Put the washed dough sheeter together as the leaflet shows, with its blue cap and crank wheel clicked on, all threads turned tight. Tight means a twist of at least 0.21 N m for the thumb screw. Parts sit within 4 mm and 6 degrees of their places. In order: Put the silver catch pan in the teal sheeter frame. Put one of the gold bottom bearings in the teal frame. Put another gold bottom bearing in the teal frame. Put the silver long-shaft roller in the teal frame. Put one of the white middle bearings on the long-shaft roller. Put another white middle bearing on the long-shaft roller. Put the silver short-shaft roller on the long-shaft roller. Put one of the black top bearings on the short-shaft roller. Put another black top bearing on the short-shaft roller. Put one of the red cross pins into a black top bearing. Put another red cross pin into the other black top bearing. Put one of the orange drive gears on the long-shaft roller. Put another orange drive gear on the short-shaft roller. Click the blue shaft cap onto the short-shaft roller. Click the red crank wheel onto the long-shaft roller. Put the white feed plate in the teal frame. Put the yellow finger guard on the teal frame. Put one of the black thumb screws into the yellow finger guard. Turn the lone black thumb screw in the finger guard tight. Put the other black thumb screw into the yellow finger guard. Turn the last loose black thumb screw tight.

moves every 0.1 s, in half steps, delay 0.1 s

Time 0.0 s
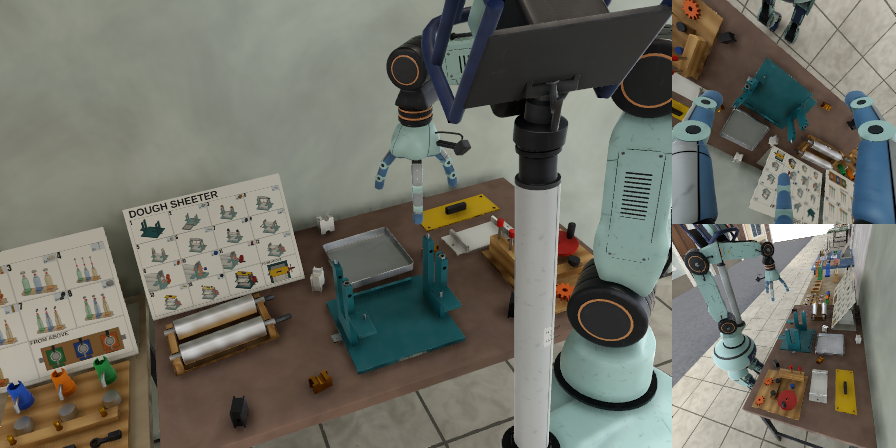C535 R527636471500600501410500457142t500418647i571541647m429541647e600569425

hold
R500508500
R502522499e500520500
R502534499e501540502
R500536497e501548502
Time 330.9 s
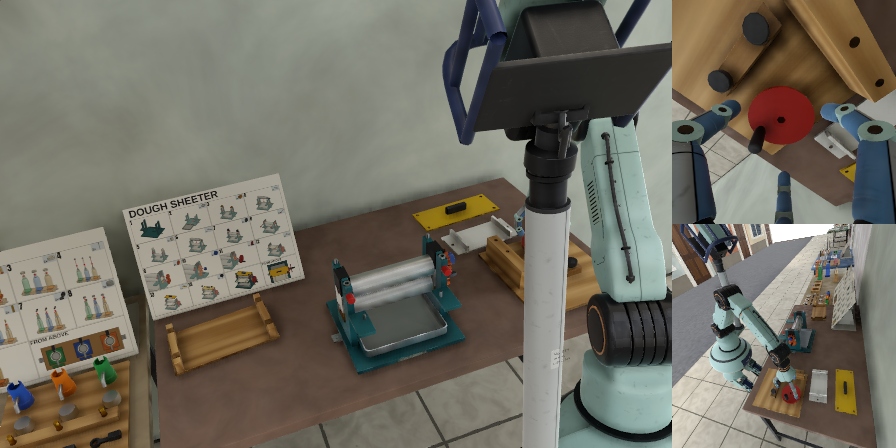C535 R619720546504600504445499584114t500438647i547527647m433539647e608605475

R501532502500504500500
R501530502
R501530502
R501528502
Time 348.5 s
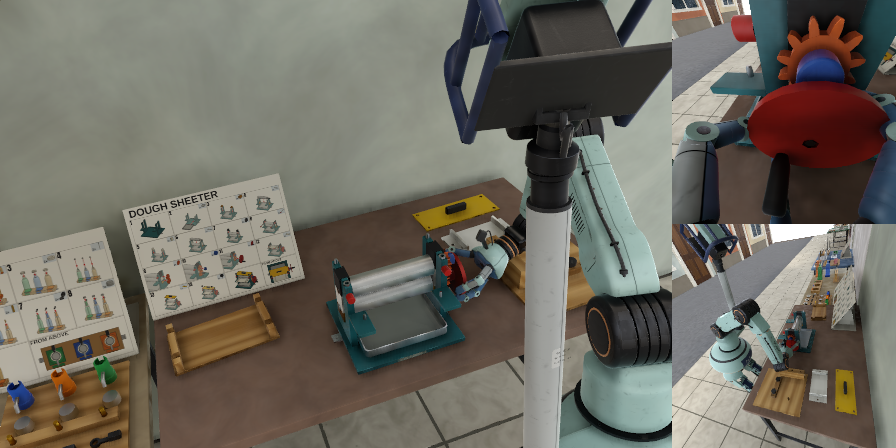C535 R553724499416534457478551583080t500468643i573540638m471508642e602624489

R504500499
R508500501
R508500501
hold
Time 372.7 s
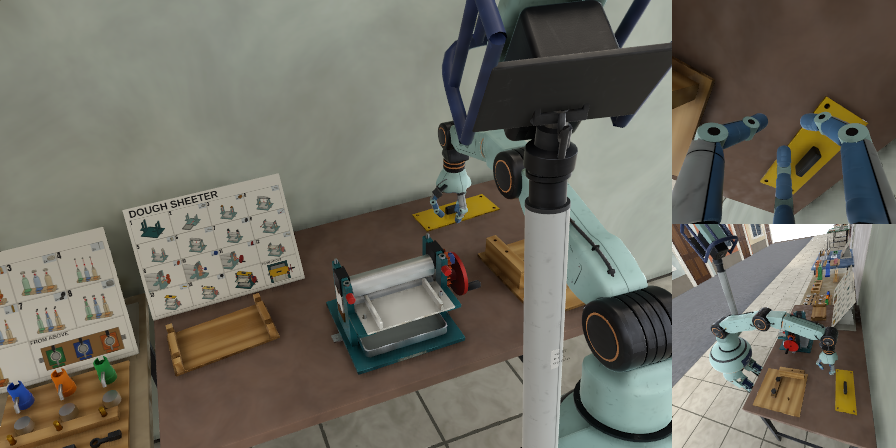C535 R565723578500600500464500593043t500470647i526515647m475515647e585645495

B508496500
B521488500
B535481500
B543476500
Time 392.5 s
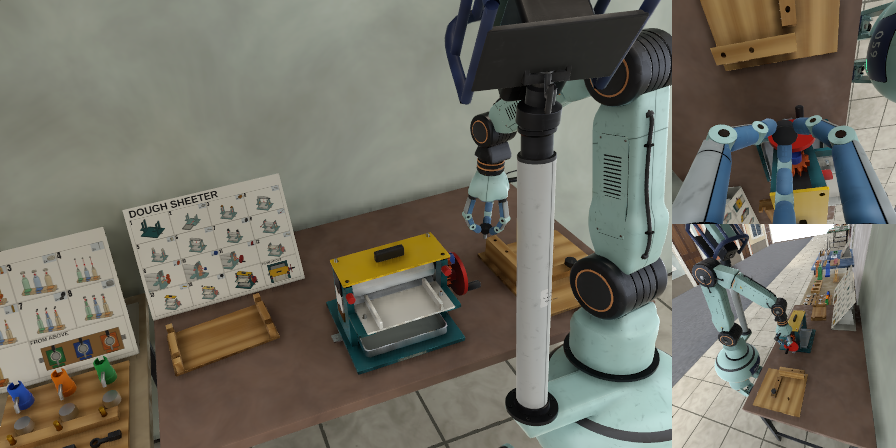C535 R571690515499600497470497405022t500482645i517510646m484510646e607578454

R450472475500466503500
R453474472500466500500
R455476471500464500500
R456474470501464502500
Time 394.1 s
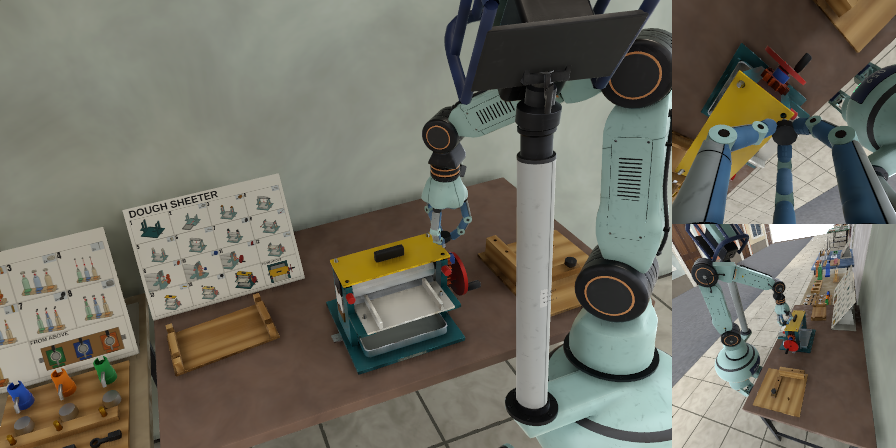C535 R544679493500600500548500412022t500482645i516510646m484510646e609578451

hold
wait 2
R497512500
R496524498
R496524498
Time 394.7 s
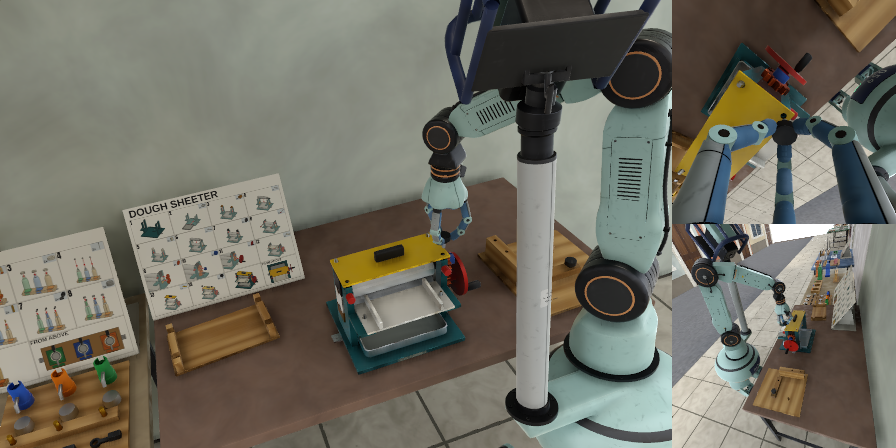C535 R544680493500600500548500412022t500482645i516510646m484510646e609578451

R499518498
R500516500
R500516500
R500510500
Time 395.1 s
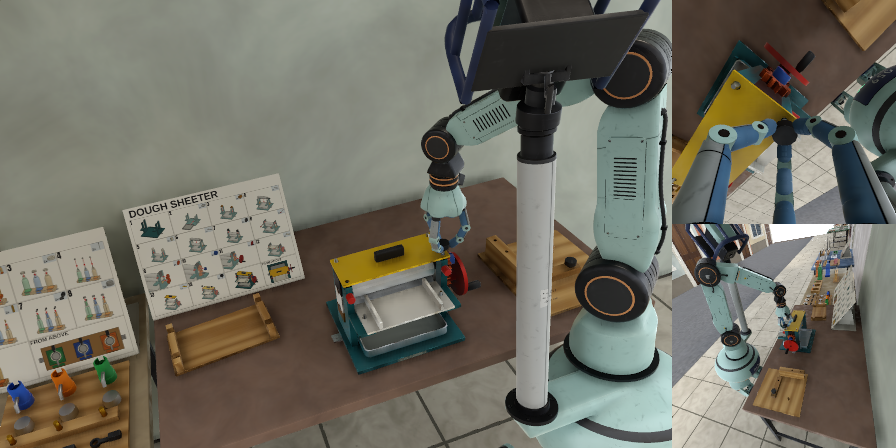C535 R543684493500600500548500412022t500482645i516510646m484510646e607578453

R500504500502500499500
hold
hold
R502504499
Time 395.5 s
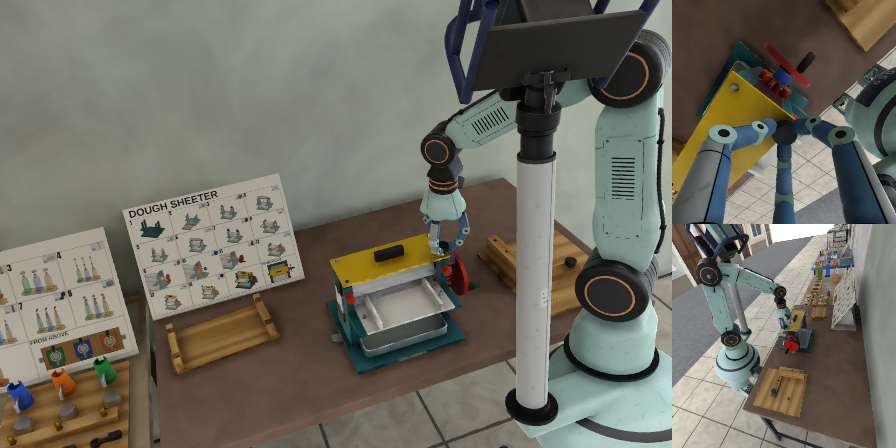C535 R543686493500600500548500412022t500482645i516510646m484510646e606578453

R502508499500508500500
R500508500500544500500
R502506499500584500500
R502506499500602500500
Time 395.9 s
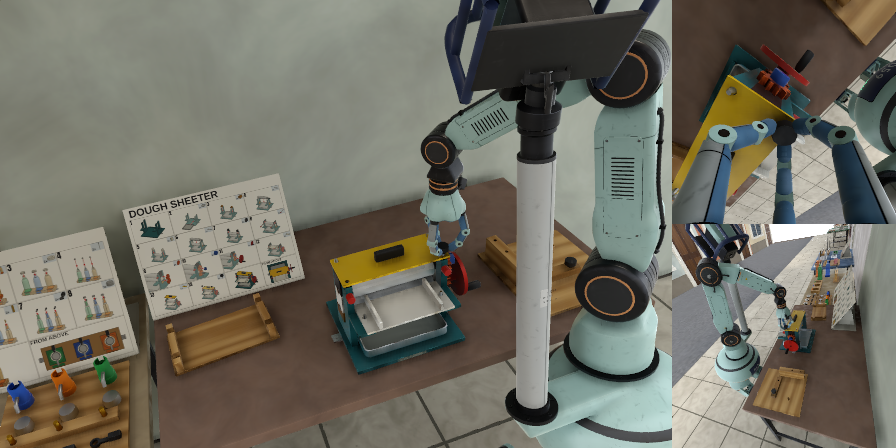C535 R543686493500600501535500406022t500482645i516510646m484510646e606578453

R502506499500606500500
R502506499499606498500
R500506500499606498500
R500506500500606500500
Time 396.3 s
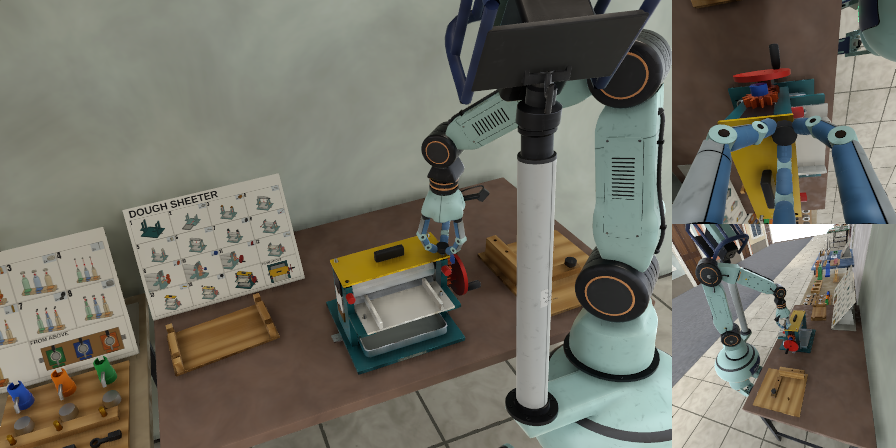C535 R543686493500600500459500409022t500482645i516510646m484510646e606578453

R500506500500606500500
R500506500500606500500
R500506500499606498500
R500506500499606498500
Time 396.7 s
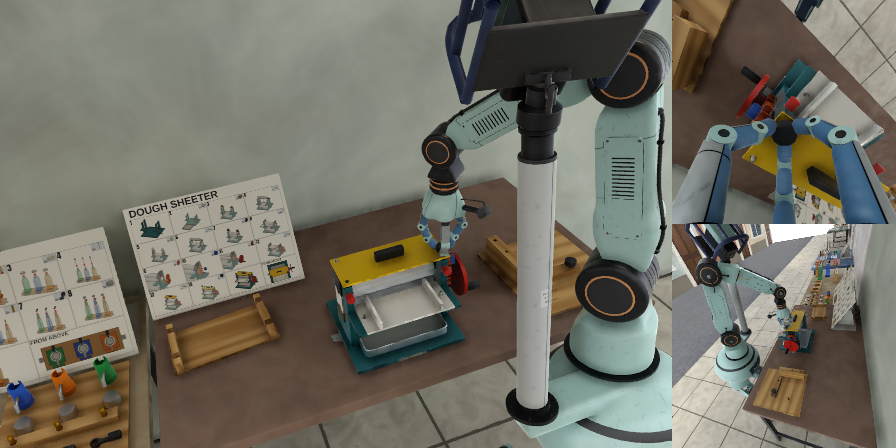C535 R543686493500600500407500464022t500482645i516510646m484510646e606578453

R500506500502606499500
R500506500502606499500
R500506500500606500500
R498506501500606500500
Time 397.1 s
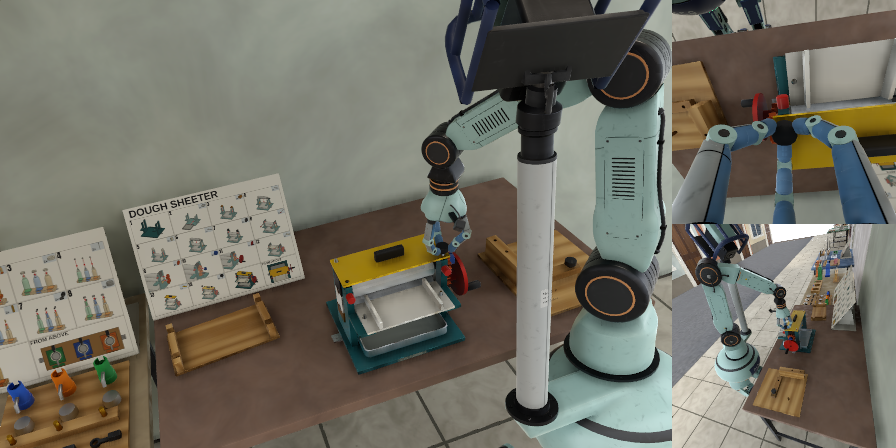C535 R543686493500600501409500541022t500482645i516510646m484510646e606578453

R498506501499606498500
R501506502499606498500
R501506502500606500500
R501506502502606499500
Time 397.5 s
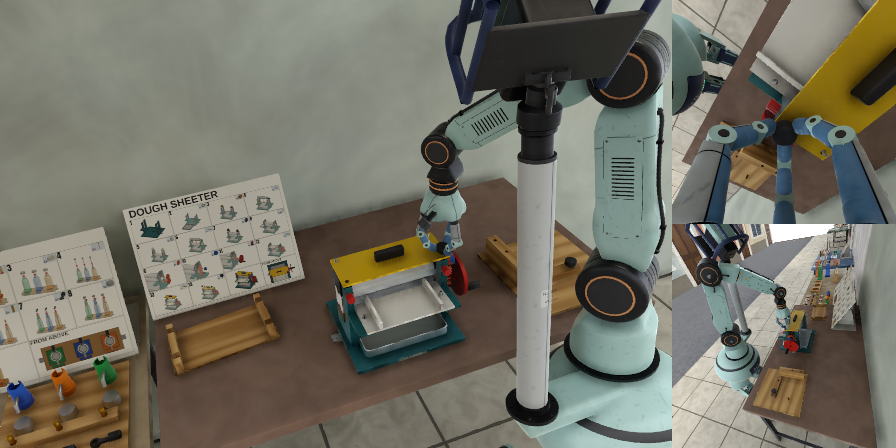C535 R543686493500600500466500594022t500482645i517510646m484510646e606578453

R501506502500606500500
R501506502500606500500
R501506502499606498500
R501506502499606498500
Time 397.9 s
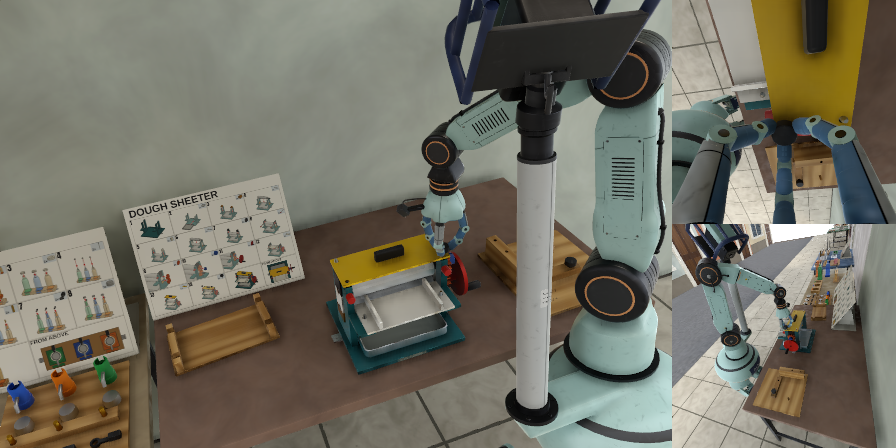C535 R543686493500600500543500590022t500482645i517510646m484510646e606578453

R501506502502606499500
R501506502502606499500
R503506500500606500500
R503506500500606500500
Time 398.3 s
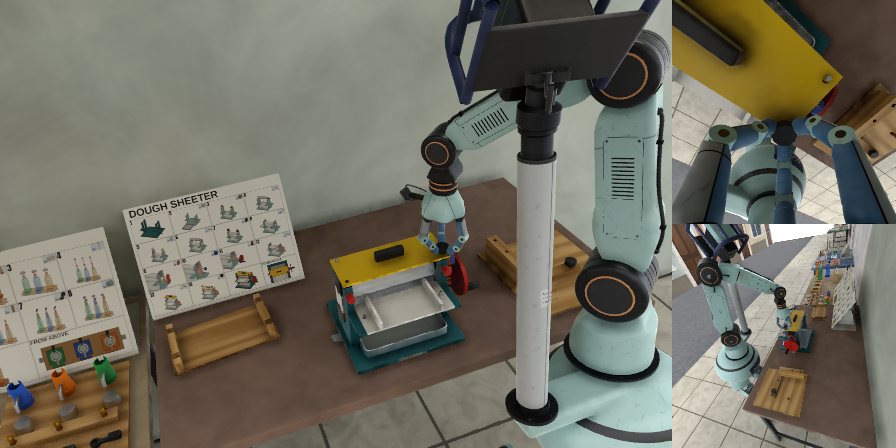C535 R543686493500600501594500534022t500482645i516510646m484510646e606578453

R503506500499598498500
R503506500499562498500
hold
hold
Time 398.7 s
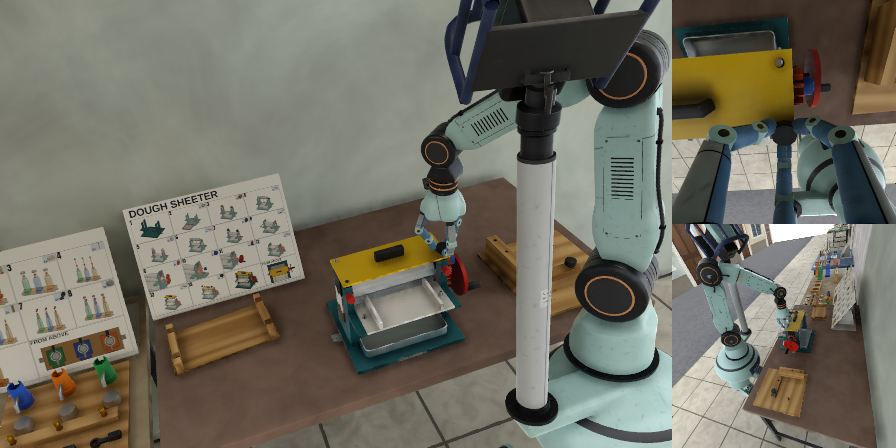C535 R543686493500600500595500469022t500482645i516510646m484510646e606578453

hold
Rt500515493i478488487m522488488
Rt500499500i499500500m501500500
Rt500498500i502501500m498501500
Rt500497500i503502500m497502500
Rt500497500i503502500m497502500
R500502500
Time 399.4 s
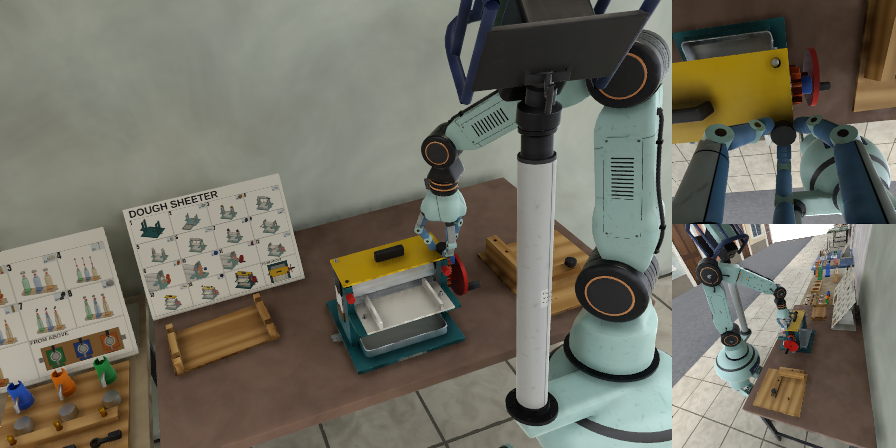C535 R543687493500600500595500468028t500478646i519511646m481511646e605578453

hold
Ri502501500m499501500
R500500500500478500500t500499500i502501500m498501500
R500500500500436500500t500498500
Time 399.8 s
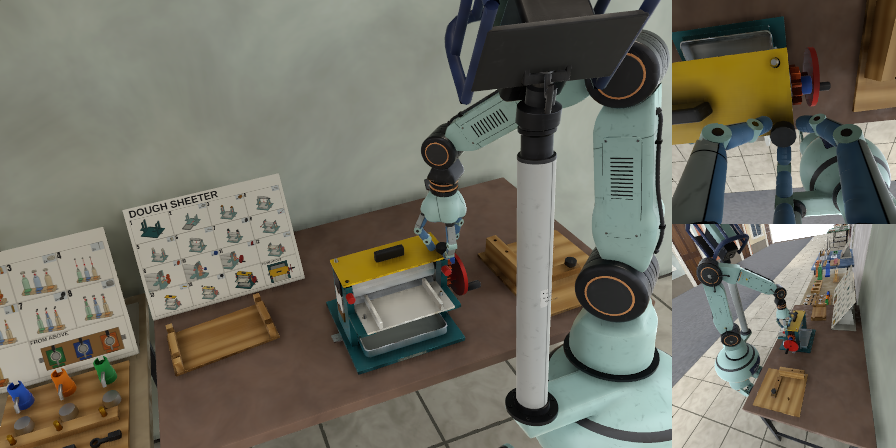C535 R543687493500600500595500470033t500476646i521512646m479513646e605578453

R499500498500408500500t500498501
R499500498500400500500i501501500
R500500500498398501500
R500500500498398501500
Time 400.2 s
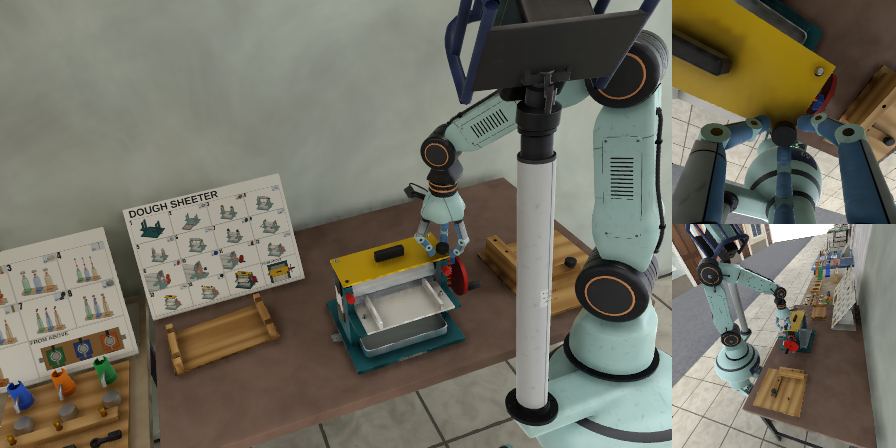C535 R543687493501600500593499536037t500474647i523513646m477513646e605578453

R498498501498396501500
R500500500500398500500
R500500500500398500500
R500500500500396500500
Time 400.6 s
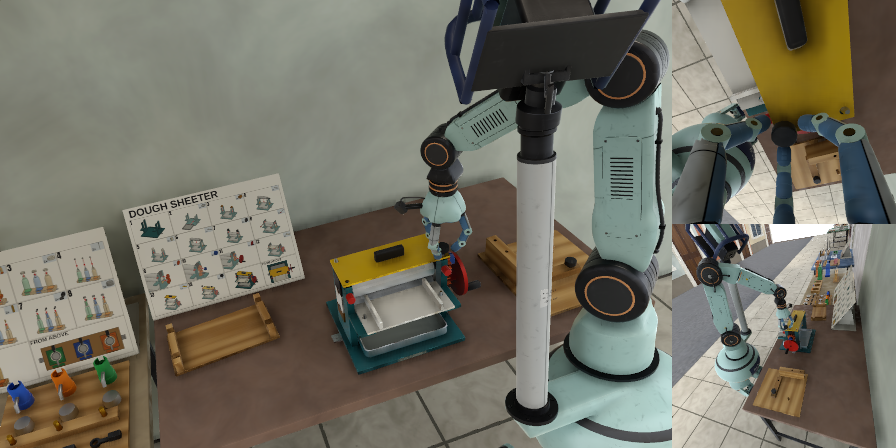C535 R543687493501600500541499591037t500474647i523513646m477513646e605578453

R500500500498398501500
R500500500498398501500
R500500500500398500500
R500500500500398500500
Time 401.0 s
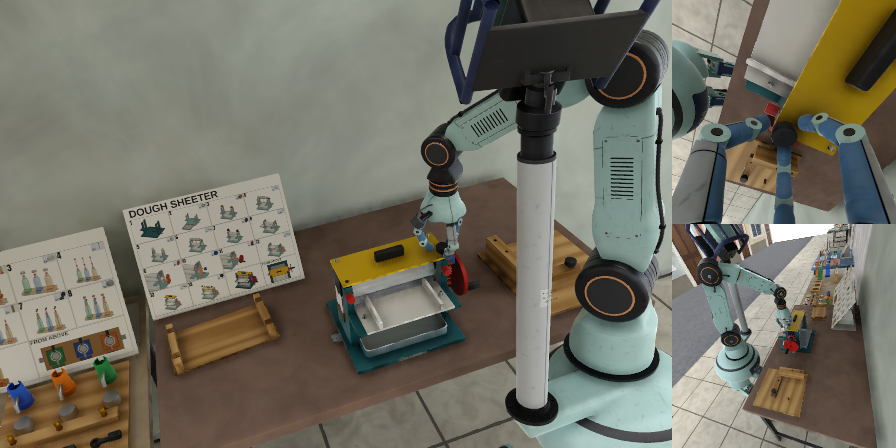C535 R543687493500600500465500594037t500474647i523513646m477513646e605578453

R500500500500400500500
R500500500500398500500
R500500500498396501500
R500500500498398501500
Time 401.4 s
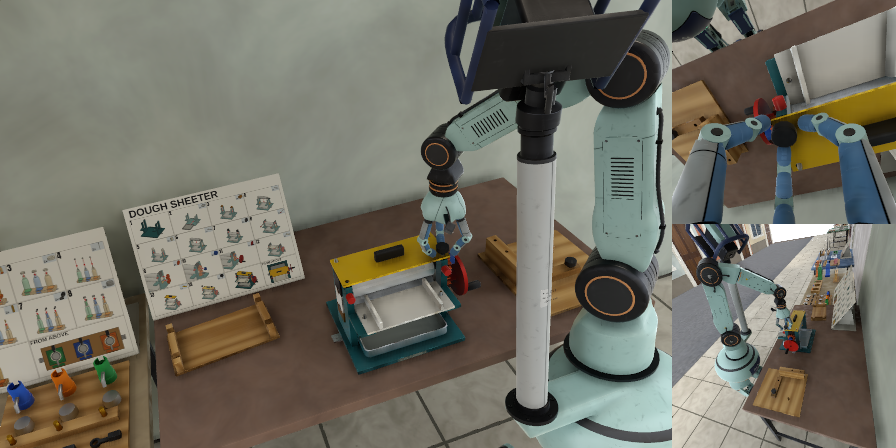C535 R543687493500600500410500543037t500474647i523513646m477513646e605578453

R500500500500398500500
R500500500500398500500
R500500500500398500500
R500500500500398500500
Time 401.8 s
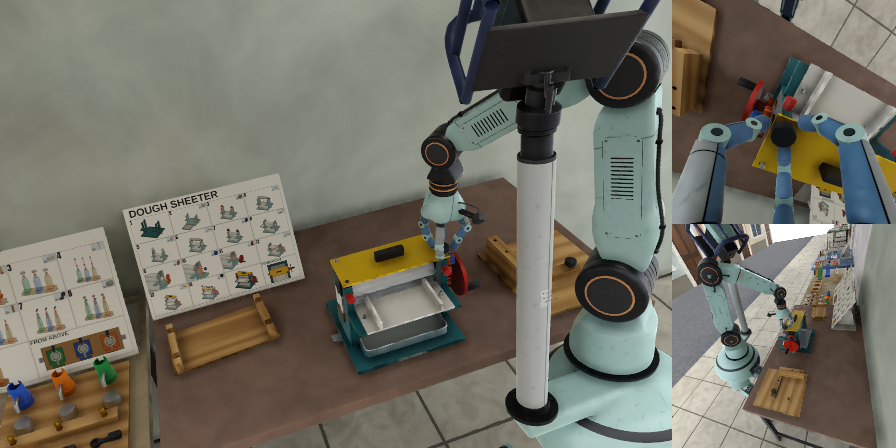C535 R543687493500600500405500467037t500474647i523513646m477513646e605578453

R500500500500398500500
R500500500500398500500
R500500500500396500500
R500500500500396500500
